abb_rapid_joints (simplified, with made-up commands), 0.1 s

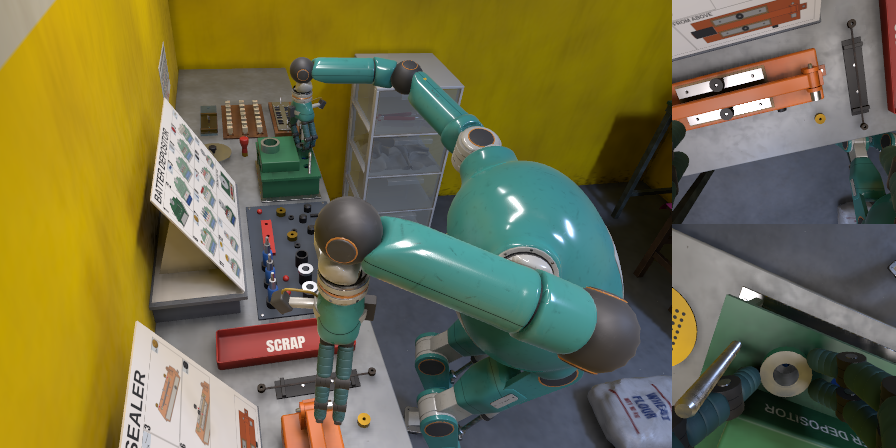R joints 116 87 -88 72 104 -89 -122, 561 -473 94, -1 -1 -100, -67 74 0, 31, tips 0 -25 146, 12 24 147, -12 24 146. L joints 40 132 1 87 -51 104 -81, 394 464 301, 0 0 -100, 0 -100 0, 126, tips 0 75 145, 12 -74 147, -12 -74 147. Torso joints 378. Base. Camera 397 858 862, 2 -78 -63, -99 -8 7
T_ROB_R: MoveAbsJ [115.7,87.1,-88.0,72.4,104.0,-89.5,-122.1], v10, fine, tool0;
T_ROB_R: g_MoveTo 31.4;
T_ROB_R: Set_thumb [0.0,-24.7,145.6];
T_ROB_R: Set_index [11.5,23.6,146.5];
T_ROB_R: Set_middle [-11.5,23.9,146.4];
T_ROB_L: MoveAbsJ [39.6,131.6,0.9,86.6,-50.5,104.1,-81.0], v10, fine, tool0;
T_ROB_L: g_MoveTo 126.1;
T_ROB_L: Set_thumb [0.0,75.1,145.4];
T_ROB_L: Set_index [11.5,-74.1,146.5];
T_ROB_L: Set_middle [-11.5,-74.1,146.5];
Set_torso [378.1];
Set_base [0.0,0.0,0.0];

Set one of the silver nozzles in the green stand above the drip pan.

T_ROB_R: g_MoveTo 35.3;
T_ROB_R: Set_thumb [0.0,-26.1,145.6];
T_ROB_R: Set_index [11.5,25.2,146.5];
T_ROB_R: Set_middle [-11.5,25.5,146.3];
Set_base [-0.1,0.0,0.0];
